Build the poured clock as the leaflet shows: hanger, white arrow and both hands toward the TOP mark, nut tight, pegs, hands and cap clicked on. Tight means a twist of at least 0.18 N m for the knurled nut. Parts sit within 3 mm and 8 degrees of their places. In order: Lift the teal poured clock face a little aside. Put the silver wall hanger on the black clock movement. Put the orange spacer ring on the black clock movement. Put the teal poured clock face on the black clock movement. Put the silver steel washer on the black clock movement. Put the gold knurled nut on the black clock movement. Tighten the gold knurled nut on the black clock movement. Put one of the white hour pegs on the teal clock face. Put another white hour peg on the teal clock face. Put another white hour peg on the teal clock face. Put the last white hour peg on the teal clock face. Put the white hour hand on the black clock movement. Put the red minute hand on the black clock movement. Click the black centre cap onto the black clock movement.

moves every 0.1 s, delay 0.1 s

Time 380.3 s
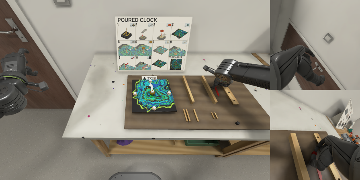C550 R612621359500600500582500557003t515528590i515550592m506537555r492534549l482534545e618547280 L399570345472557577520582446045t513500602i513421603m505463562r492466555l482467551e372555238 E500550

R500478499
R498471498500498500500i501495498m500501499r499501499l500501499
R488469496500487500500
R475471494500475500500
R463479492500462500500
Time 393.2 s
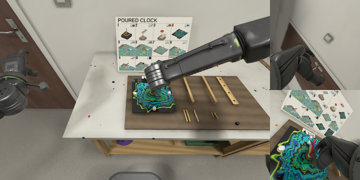C550 R524605341500600500534500594000t515530591i516548592m506536562r491534555l482533550e579522304 L399571345472557577520582446045t513500602i513421603m505463562r492466555l482467551e372555238 E500550

R501502499
R501503499
R501504499
R501503499
R501503499
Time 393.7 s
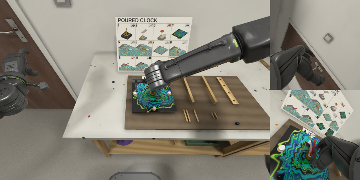C550 R524606341500600500534500594000t514531591i516548591m506536562r491534555l482533550e578522304 L399570345472557577520582446045t513500602i513421603m505463562r492466555l482467551e372555238 E500550

R501499499
hold
hold
hold
hold
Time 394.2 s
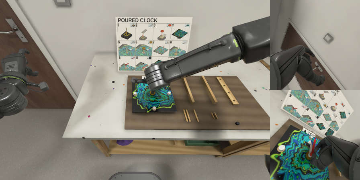C550 R524606341500600500534500594000t514531591i516548591m506536562r491534555l482533550e578522304 L399571345472557577520582446045t513500602i513421603m505463562r492466555l482467551e372555238 E500550

hold
hold
R501500499500497500500
R501500499500494500500
R501500499500491500500
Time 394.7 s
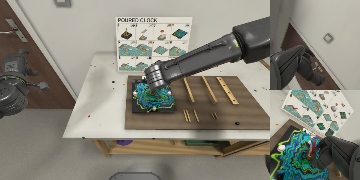C550 R524606341500600500532500595000t514531591i516548592m506536562r491534555l482533550e579522304 L399570345472557577520582446045t513500602i513421603m505463562r492466555l482467551e372555238 E500550

R501500499500491500500
R501500499500493500500t500500499
hold
hold
hold
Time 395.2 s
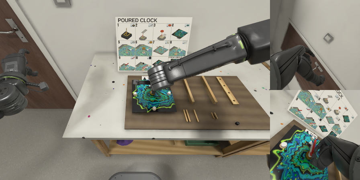C550 R524606341500600500523500597000t514531590i516548591m506536562r491534555l482533550e581522303 L399570345472557577520582446045t513500602i513421603m505463562r492466555l482467551e372555238 E500550

R501499499
hold
Rt500500501
hold
hold
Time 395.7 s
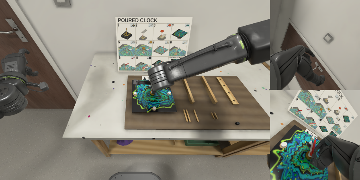C550 R524606341500600500523500597000t514531590i516548592m506536562r491534555l482533550e581522303 L399570345472557577520582446045t513500602i513421603m505463562r492466555l482467551e372555238 E500550

hold
hold
hold
R501501499
R501502499
R501503499
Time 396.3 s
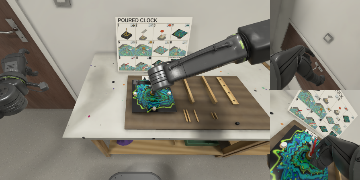C550 R524606341500600500523500597000t514531591i516548591m506536562r491534555l482533550e581522303 L399570345472557577520582446045t513500602i513421603m505463562r492466555l482467551e372555238 E500550

R501505499
R501506499
R501507499
R501507499t501501499i500499500
R501508499t501505498i500496499m500500498r500500499l501501499
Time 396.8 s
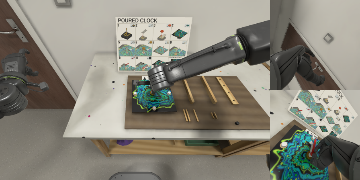C550 R523607341500600500523500597000t514531589i516548590m506536562r491534555l482533550e581523304 L399570346472557577520582446045t513500602i513421603m505463562r492466555l482467551e372555238 E500550

R501509499t501509497i501492497m500500497r500500497l501500498
R501509499t502512494i502489494
R501500500500500500500t502511495i502490496m500500497l500500498
Ri502491496m500500497r500500498l500500498
R501500500r500500498
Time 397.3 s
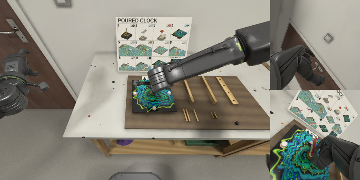C550 R523607342500600500523500597000t514533588i516545589m506536558r491534552l482533547e581523304 L399571346472557577520582446045t513500602i513421603m505463562r492466555l482467551e372555238 E500550

Rm500500497r500500498l501501498
hold
Rt502512494i502490495m500500497r500500498l500501498
R501500499t502510495i502492496r500501498
Rm500501498l500500498
Rr500501498l500501499
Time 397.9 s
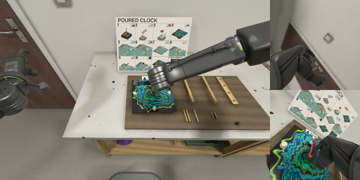C550 R523607341500600501523500597000t514534589i516545590m506537554r492534549l482534544e581523304 L399570346472557577520582446045t513500602i513421603m505463562r492466555l482467551e372555238 E500550

Rl500501499
Rt502509495
Rt501504498i501496498
Rt500499500i500501500r500500501l500499500
R501501499
Rt500498500i500502500
Rt500497500i499503500
Rt500495501i499505501
Rt500488502i498511502m500499504r500500502l500500501
Rt500487502i498512502m500500505l501499504
